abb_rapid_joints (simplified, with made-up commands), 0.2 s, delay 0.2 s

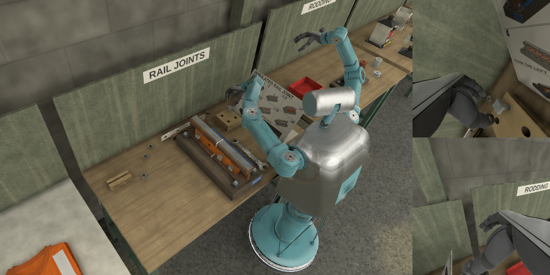R joints 127 62 -60 96 79 -93 87, 549 -333 481, 45 54 -71, 77 -64 0, 83, tips 15 -2 124, 24 96 125, 6 96 125. L joints 103 -8 -86 48 47 -86 49, 672 3 142, 0 34 -94, -100 2 0, 42, tips 15 -18 125, 23 -75 125, 6 -76 125. Torso joints 212. Base. Camera -235 1094 1329, 48 -48 -74, -64 -76 8
T_ROB_R: MoveAbsJ [127.0,61.6,-59.5,96.0,78.5,-92.8,87.2], v10, fine, tool0;
T_ROB_R: g_MoveTo 82.7;
T_ROB_R: Set_thumb [15.0,-1.9,124.1];
T_ROB_R: Set_index [23.7,95.7,125.4];
T_ROB_R: Set_middle [6.5,95.9,125.3];
T_ROB_L: MoveAbsJ [103.1,-8.3,-85.9,48.3,47.3,-86.1,48.9], v10, fine, tool0;
T_ROB_L: g_MoveTo 42.0;
T_ROB_L: Set_thumb [14.9,-18.4,124.5];
T_ROB_L: Set_index [23.5,-75.1,125.4];
T_ROB_L: Set_middle [6.1,-75.6,124.9];
Set_torso [212.0];
Set_base [0.0,0.0,0.0];

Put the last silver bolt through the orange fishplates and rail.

T_ROB_R: Set_thumb [14.8,-1.7,124.1];
T_ROB_R: Set_middle [6.4,95.7,125.5];
T_ROB_L: MoveAbsJ [99.1,-8.3,-87.3,48.0,44.7,-83.8,51.2], v100, fine, tool0;
T_ROB_L: g_MoveTo 42.2;
T_ROB_L: Set_thumb [15.0,-18.1,124.6];
T_ROB_L: Set_index [24.3,-75.1,125.4];
Set_base [0.0,0.1,0.0];
